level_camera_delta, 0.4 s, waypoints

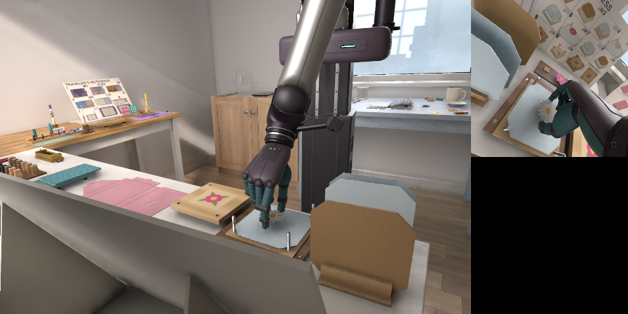R 57 292 509, 0 100 0, -57 0 -82, 32, tips 15 15 125, 15 80 126, 7 44 71, -10 41 62, -22 39 57. Base. Camera 331, -2 31 95, 100 6 0

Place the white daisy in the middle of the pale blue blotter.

R500502502500499500485t500502500i500498500m500500500r501499501l500500501 B500500500
